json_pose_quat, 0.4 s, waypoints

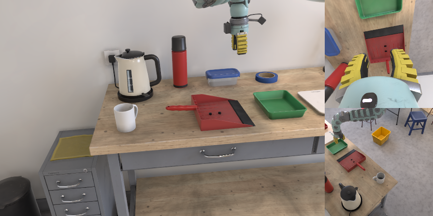R 93 -399 271, -5 0 -100, 0 100 0, 48. Camera 436 721 593, -2 -90 -44, -100 5 -7
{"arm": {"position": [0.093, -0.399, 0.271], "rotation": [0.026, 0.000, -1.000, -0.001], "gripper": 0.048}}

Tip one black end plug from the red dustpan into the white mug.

{"arm": {"position": [0.226, -0.396, 0.220], "rotation": [0.050, 0.002, -0.999, -0.003], "gripper": 0.047}}
